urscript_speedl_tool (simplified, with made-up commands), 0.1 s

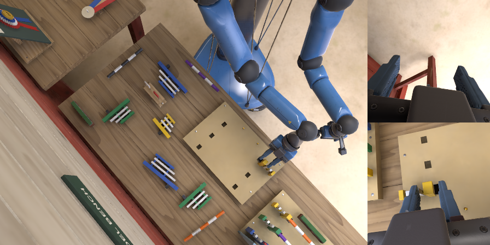R 345 1394 101, -48 77 -42, -66 0 75, 34. L 635 1509 212, 0 100 -8, 100 0 -4, 94. Base. Camera 1506, 0 98 18, 100 0 0

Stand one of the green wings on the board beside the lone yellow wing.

right: speedl(in_tool([0.010, -0.006, -0.045, 0.00, 0.00, 0.00]), a=5)
right: rq_move(163)
left: speedl(in_tool([-0.002, -0.009, -0.005, 0.00, -0.08, 0.00]), a=5)
left: rq_move(109)
set_base([0.000, 0.000, 0.00])
